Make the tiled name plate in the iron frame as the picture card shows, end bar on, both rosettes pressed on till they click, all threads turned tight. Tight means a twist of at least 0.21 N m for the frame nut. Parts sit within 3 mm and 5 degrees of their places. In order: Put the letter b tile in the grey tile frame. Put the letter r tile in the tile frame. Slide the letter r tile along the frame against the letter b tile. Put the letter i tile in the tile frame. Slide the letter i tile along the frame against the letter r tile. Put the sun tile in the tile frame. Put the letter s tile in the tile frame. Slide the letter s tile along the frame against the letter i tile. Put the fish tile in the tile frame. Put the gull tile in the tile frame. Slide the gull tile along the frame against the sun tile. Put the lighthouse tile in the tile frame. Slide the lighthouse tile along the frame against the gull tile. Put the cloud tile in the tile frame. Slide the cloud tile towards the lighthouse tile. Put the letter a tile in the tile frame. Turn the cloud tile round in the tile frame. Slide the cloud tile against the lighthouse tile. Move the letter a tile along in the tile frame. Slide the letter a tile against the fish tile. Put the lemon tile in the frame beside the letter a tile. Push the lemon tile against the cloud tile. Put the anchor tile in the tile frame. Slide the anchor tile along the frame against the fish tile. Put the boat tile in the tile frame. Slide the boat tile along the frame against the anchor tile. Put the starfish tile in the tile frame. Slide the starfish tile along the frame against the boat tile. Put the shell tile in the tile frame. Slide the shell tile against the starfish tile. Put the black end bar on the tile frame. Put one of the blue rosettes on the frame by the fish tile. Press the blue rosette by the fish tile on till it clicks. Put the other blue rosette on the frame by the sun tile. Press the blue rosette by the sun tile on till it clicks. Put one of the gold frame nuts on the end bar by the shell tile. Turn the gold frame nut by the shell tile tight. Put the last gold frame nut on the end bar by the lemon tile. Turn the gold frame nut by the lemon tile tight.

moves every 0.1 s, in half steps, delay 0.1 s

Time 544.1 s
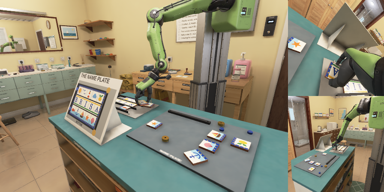C519 R496576445486599505410489457033t516513624i515578625m506545563r490543555e519467487

R500506515492516500500
hold
hold
hold
hold
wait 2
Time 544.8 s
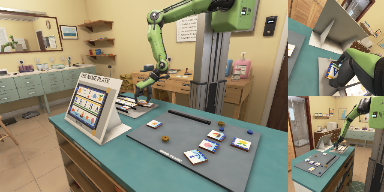C519 R496576448486599500405486471033t516513624i515578625m506545563r490543555e519469490

R502506506
hold
hold
Rt499510499
hold
hold
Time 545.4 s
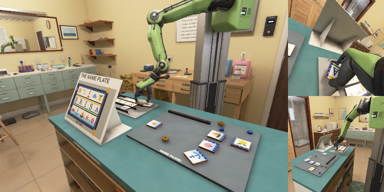C519 R496576448486599500405486471033t515513624i515578625m506545563r490543555e519469490

B500500507
B500500520
R502506499 B500500536
B500500550
R504506499 B500500561
